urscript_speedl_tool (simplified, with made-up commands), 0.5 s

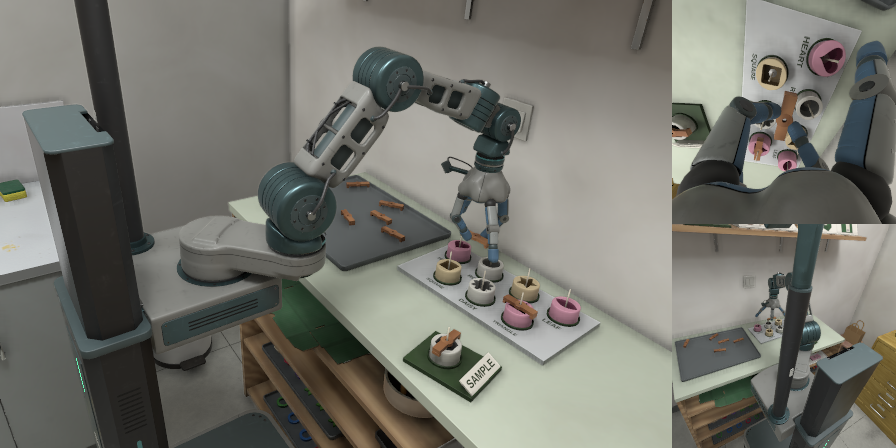R 334 574 1058, -1 100 0, 100 1 9, 19, tips 0 -18 158, 112 0 147, 0 20 158, -111 0 148. Base. Camera 713, 1 47 88, 100 -3 0

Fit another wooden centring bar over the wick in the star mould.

speedl(in_tool([-0.106, 0.180, 0.011, -0.01, 0.01, -0.06]), a=5)
rq_move(248)
set_thumb([0.000, 0.000, 0.000])
set_index([0.000, 0.000, 0.000])
set_middle([0.000, 0.000, 0.000])
set_ring([0.000, 0.000, 0.000])
set_base([0.000, 0.000, 0.000])
